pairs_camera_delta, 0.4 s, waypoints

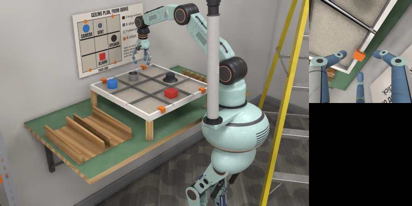R -73 -265 2036, -2 88 48, -69 -36 63, 72, tips 0 -46 146, 38 21 147, -37 21 146. Base. Camera 891, 0 -88 -47

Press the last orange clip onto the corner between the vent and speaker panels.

position x=+26 y=-33 z=-70 rotation rx=-0.5 ry=+0.2 rz=-0.3 grip=-2 thumb thumb_x=+0 thumb_y=+3 thumb_z=+0 index index_x=+0 index_y=+0 index_z=+0 middle middle_x=+0 middle_y=+0 middle_z=+0 | base forward=+0 left=+0 turn_left=+0.0
